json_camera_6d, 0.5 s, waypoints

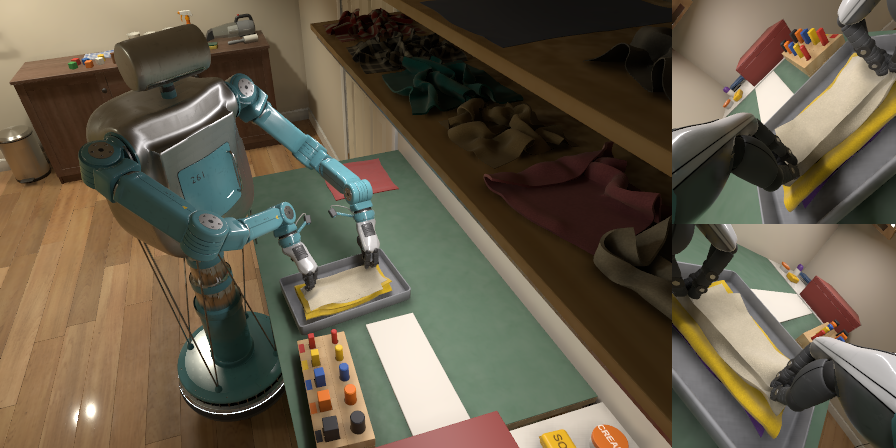R -77 178 1401, 7 79 60, 53 49 -70, 0, tips 15 39 124, 22 49 125, 5 48 125. L 98 122 1456, 7 80 60, -33 -55 77, 0, tips 16 -35 124, 22 -49 125, 5 -46 124. Base. Camera 1033, -6 -80 -60
{"right": {"position": [-0.077, 0.178, 1.401], "rotation": [0.847, -0.364, 0.386, 0.527, 0.486, -0.697], "gripper": 0.000, "thumb": [0.015, 0.039, 0.124], "index": [0.022, 0.049, 0.125], "middle": [0.005, 0.048, 0.125]}, "left": {"position": [0.098, 0.122, 1.456], "rotation": [-0.940, 0.250, -0.230, -0.334, -0.549, 0.767], "gripper": 0.000, "thumb": [0.016, -0.035, 0.124], "index": [0.022, -0.049, 0.125], "middle": [0.005, -0.046, 0.124]}, "base": [0.000, 0.000, 0.000]}

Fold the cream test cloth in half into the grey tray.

{"right": {"position": [-0.078, 0.179, 1.404], "rotation": [0.847, -0.364, 0.386, 0.527, 0.486, -0.697], "gripper": 0.028, "thumb": [0.015, 0.023, 0.124], "index": [0.023, 0.071, 0.125], "middle": [0.004, 0.068, 0.125]}, "left": {"position": [0.097, 0.123, 1.460], "rotation": [-0.941, 0.246, -0.234, -0.334, -0.554, 0.762], "gripper": 0.028, "thumb": [0.015, -0.022, 0.125], "index": [0.023, -0.070, 0.126], "middle": [0.004, -0.068, 0.126]}, "base": [0.000, 0.000, 0.000]}
